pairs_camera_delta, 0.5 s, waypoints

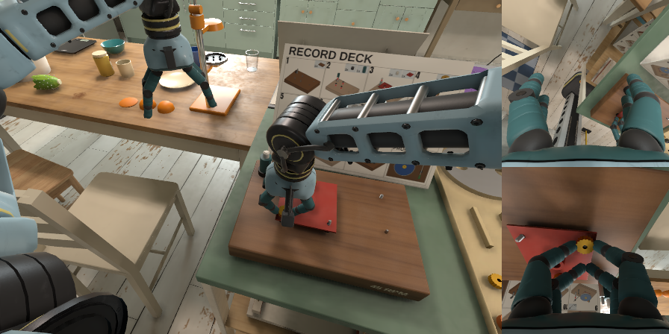R 70 71 501, 3 53 85, -99 -10 10, 19, tips 19 -18 131, 19 17 132, -19 8 128, -19 -6 127. L -150 -137 520, -1 70 72, 95 -22 23, 112, tips 19 66 131, 19 -66 131, -19 -66 131, -19 66 131. Base. Camera 492, 0 -70 -72

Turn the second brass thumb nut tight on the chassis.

R: position x=-1 y=-1 z=+1 rotation rx=+0.0 ry=-0.1 rz=-0.1 grip=+16 thumb thumb_x=+0 thumb_y=-7 thumb_z=+0 index index_x=+0 index_y=+7 index_z=+0 middle middle_x=+0 middle_y=+13 middle_z=+2 ring ring_x=+0 ring_y=-14 ring_z=+3 | L: position x=+0 y=+0 z=+0 index index_x=+0 index_y=+0 index_z=+0 | base forward=+0 left=+0 turn_left=+0.0
